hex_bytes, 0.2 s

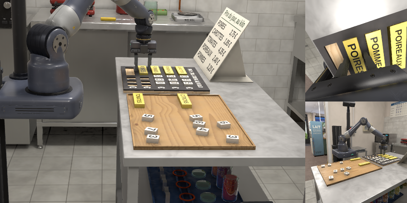R -22 564 2169, 0 100 0, 100 0 9, 45. Base. Camera 594, 1 31 95, 100 -4 0

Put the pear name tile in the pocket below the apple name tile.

800800800800800800919800800800
